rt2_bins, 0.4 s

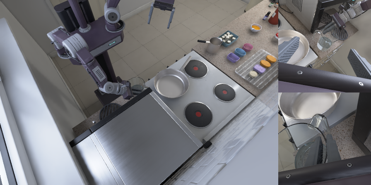R 543 44 120, 22 68 -70, 93 -36 -5, 11. L 366 336 396, 47 -70 -54, -78 -61 13, 110. Camera 951 -211 998, -41 25 -88, 60 80 -6

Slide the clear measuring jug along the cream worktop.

0 128 128 126 129 129 130 255 128 128 128 128 128 128 0
